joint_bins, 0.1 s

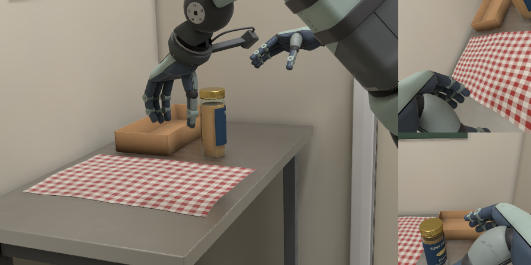R joints 162 21 -61 116 -72 -7 7, 445 -378 200, 36 70 -61, 92 -38 11, 81, tips 13 -10 103, 18 89 104, 3 90 105, -11 90 102. L joints 144 20 60 112 47 -8 -17, 478 22 164, 0 -1 -100, -91 41 -1, 50, tips 13 -8 105, 18 -71 106, 3 -71 105, -10 -71 102. Torso joints 651. Base. Camera 59 849 372, 41 -88 -24, -91 -41 -4

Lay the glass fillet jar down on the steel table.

125 133 138 129 129 140 134 255 128 128 128 128 128 128 128 128 128 128 128 128 126 134 125 134 123 133 121 161 128 128 128 128 128 128 128 128 128 128 128 128 128 128 128 128
